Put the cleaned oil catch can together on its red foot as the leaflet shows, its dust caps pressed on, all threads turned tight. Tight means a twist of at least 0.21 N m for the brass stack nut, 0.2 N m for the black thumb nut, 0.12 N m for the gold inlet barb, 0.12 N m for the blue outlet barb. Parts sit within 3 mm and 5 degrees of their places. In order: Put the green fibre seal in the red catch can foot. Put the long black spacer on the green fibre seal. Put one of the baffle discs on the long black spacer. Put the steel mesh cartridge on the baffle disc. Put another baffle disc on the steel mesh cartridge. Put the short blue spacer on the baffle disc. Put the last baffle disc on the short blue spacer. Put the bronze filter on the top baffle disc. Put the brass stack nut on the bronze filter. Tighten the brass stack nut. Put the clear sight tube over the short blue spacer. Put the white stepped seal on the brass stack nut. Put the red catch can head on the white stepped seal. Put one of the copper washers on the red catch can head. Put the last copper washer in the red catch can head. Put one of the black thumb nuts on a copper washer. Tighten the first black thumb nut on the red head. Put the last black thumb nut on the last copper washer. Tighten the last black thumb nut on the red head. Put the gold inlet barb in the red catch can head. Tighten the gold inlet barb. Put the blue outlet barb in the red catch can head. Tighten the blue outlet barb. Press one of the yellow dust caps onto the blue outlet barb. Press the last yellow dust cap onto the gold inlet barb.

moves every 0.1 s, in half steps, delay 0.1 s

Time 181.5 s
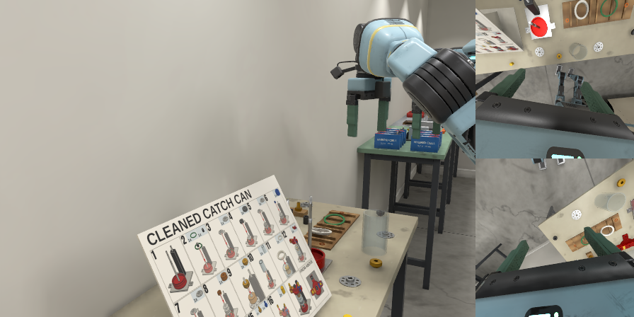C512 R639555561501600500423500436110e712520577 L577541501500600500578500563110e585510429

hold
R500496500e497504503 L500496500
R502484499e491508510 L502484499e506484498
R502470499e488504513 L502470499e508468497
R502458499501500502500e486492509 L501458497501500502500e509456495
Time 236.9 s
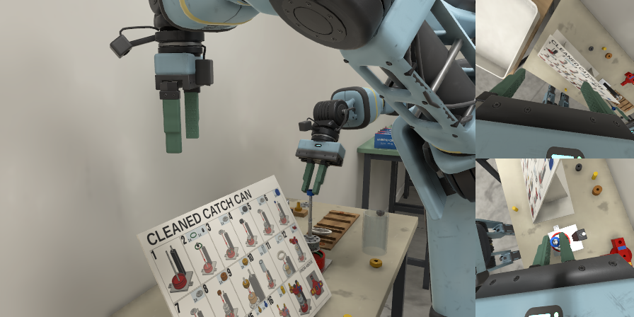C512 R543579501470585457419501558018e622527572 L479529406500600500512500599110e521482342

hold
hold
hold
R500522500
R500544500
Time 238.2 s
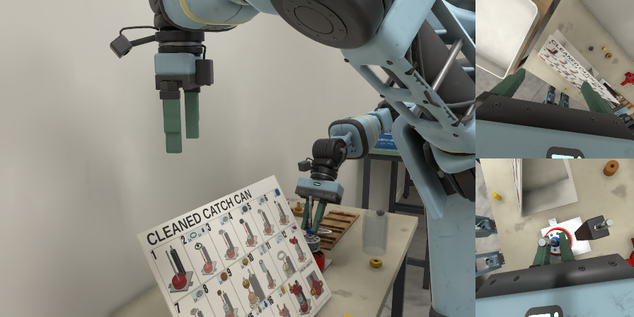C512 R543605502470585456418501558018e620538571 L479529406500600500512500599110e521482342

R500500500
hold
R500500500500500500514
hold
hold
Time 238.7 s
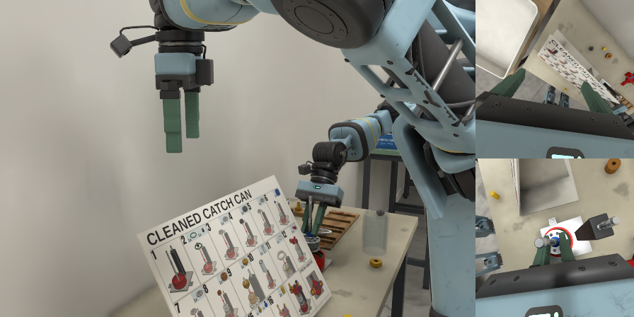C512 R543606501470585457418500558023e620539570 L479529406500600500512500599110e521482342

hold
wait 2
R514488520
R529476542
R541468569500504500500
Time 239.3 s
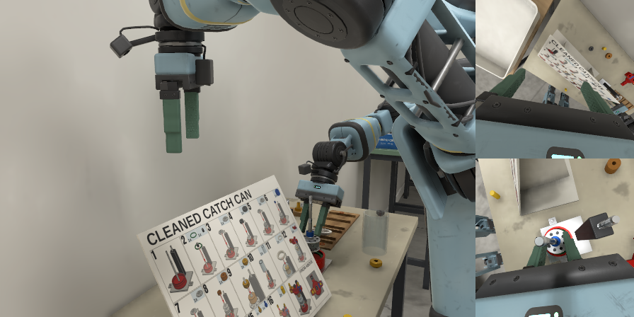C512 R544605503470585457418501558032e621538571 L479529406500600500512500599110e521482342

R543472589500510500500
R531486608500520500500
R518502618500528500500e575488501
R510514620500532500500e559492499
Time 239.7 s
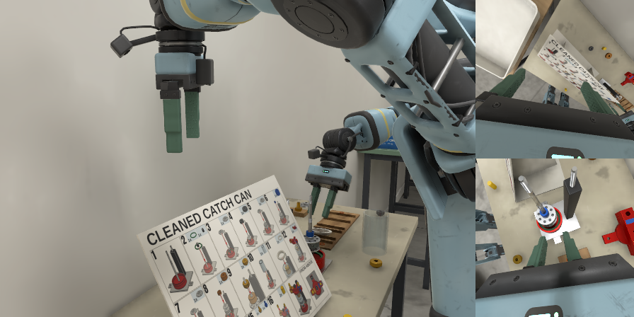C512 R551600518467585458422500562032e640535573 L479529406500600500512500599110e521482342

R507516623500532500500e550496497
R510520623500532500500
R510514623500534500500
R510518623501534499500
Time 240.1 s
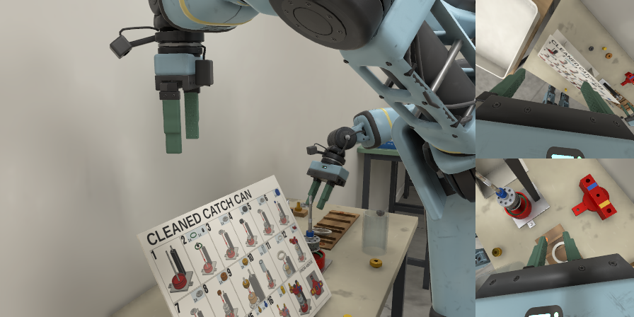C512 R554603544459585467438501578032e651534573 L479529406500600500512500599110e521482342

R508516625501534499500
R508518625500534500500
R508516625500534500500
R510518623501532499500
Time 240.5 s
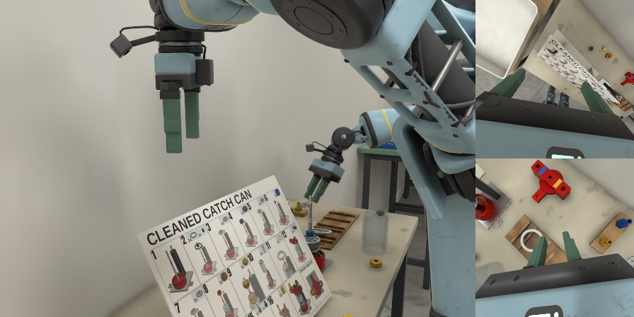C512 R556607574451585479462501593032e655535572 L479529406500600500512500599110e521482342

R510516623503532500500e483502502
R511516625501534501500e476504504
R510516623500534500500
R511518619500534500500
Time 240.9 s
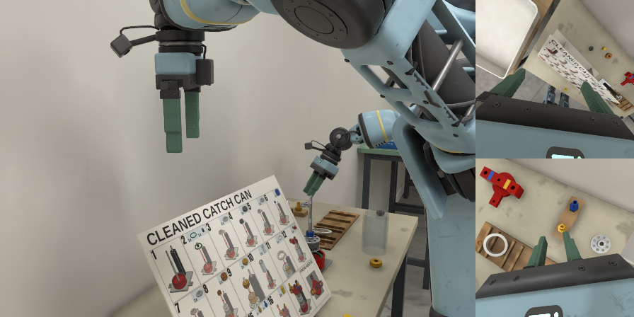C512 R557610597448585490483501598032e651536573 L479529406500600500512500599110e521482342

R510518612501530499500
R508522581501522499500
R503526547501512499500
R501520518503506500500
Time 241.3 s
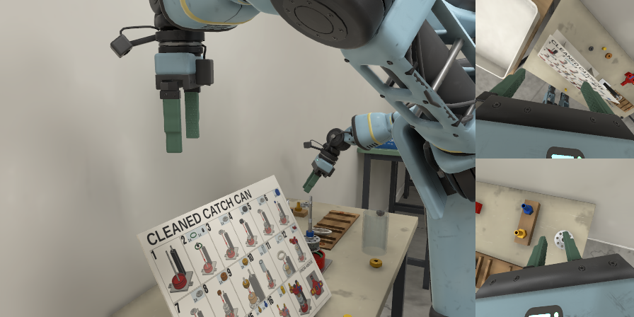C512 R560614623448585503507501600032e642540573 L479529406500600500512500599110e521482342

R498506504501502501500
hold
R500500500
hold
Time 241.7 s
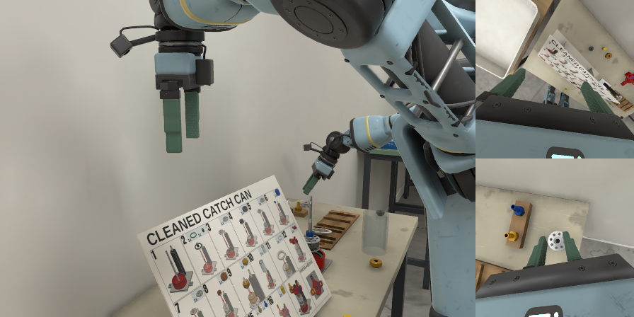C512 R560616626447585505509500600032e641542573 L479529406500600500512500599110e521482342

R500504500
R499516499
R497530500
R499536501
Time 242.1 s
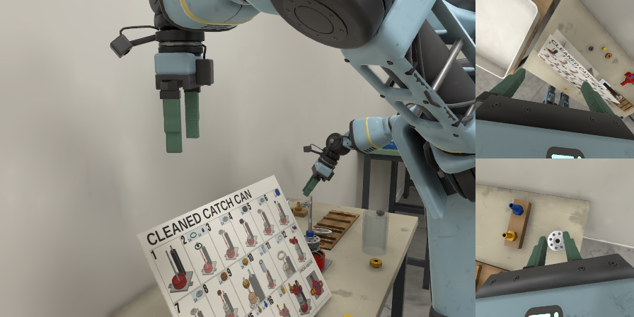C512 R560618626447585505509500600032e640543572 L479529406500600500512500599110e521482342

R500538503
R499532501
R500524500
R500514500
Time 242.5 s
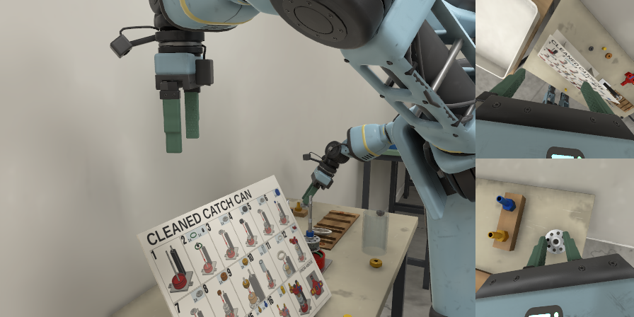C512 R559626626447585504509501600032e636547572 L479529406500600500512500599110e521482342

hold
hold
R501500499500500500482
hold
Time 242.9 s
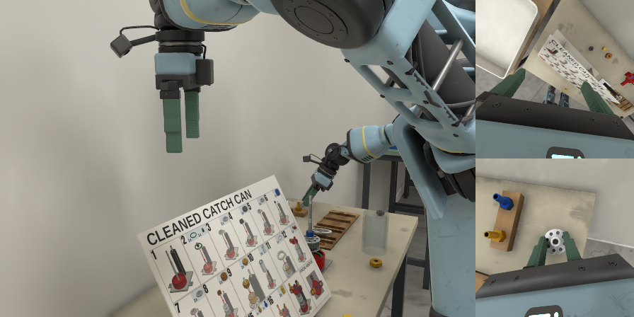C512 R559627626447585505509500600032e636548571 L479529406500600500512500599110e521482342

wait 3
R500500500500500500495
hold
hold
R499476501
R499448496
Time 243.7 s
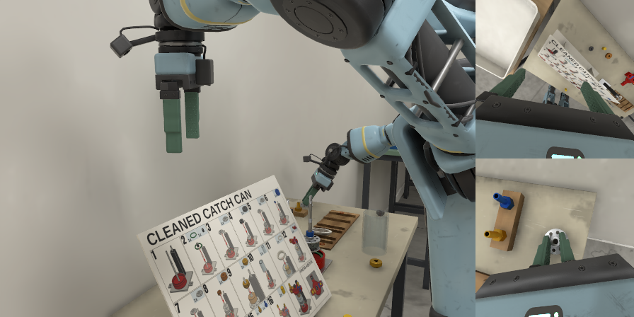C512 R560627626447585505509500600018e636548571 L479529406500600500512500599110e521482342

R497428470500492500500
R490426438500482500500
R485436409499472499500
R483452392499466499500e538466500
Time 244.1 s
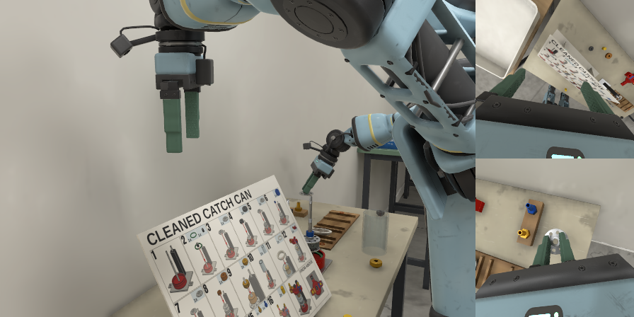C512 R558612617447585501501500600018e644540573 L479529406500600500512500599110e521482342

R480460383500464500500
R482462382499464501500
R483462381497464500500
R482460382499464499500
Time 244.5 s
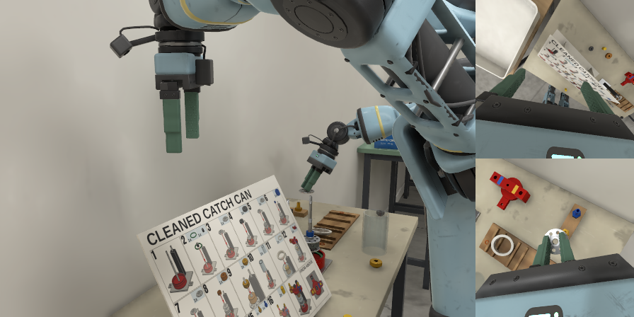C512 R555604592449585487475500597018e651534573 L479529406500600500512500599110e521482342

R482460382500464500500
R482460382499464501500
R485460385497464500500
R485462382499464499500e476486504
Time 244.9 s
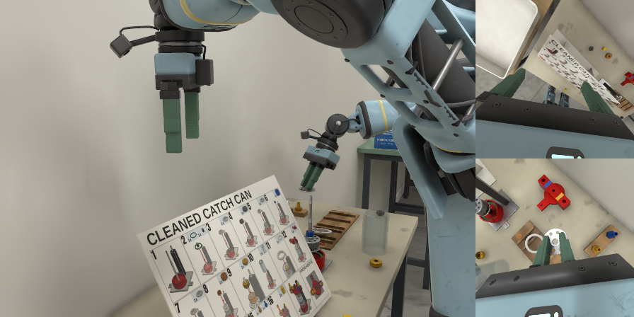C512 R551595567454585474451500587018e652533573 L479529406500600500512500599110e521482342

R483460384500464500500e469484505
R483460384500464500500e460486505
R483460384499464499500
R485458385497466500500
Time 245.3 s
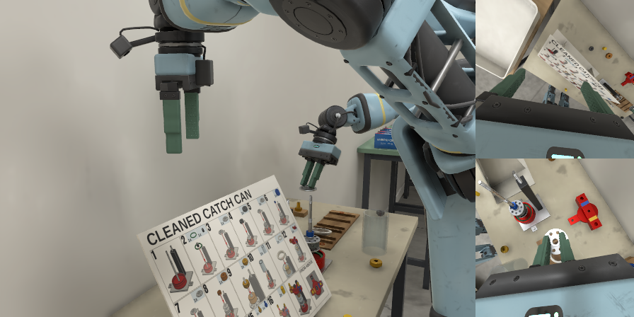C512 R548587542463585463430500571018e646530573 L479529406500600500512500599110e521482342

R486460386499466501500
R486462386500464500500
R486462389500466500500e424480492
R487466396499468499500e425478488
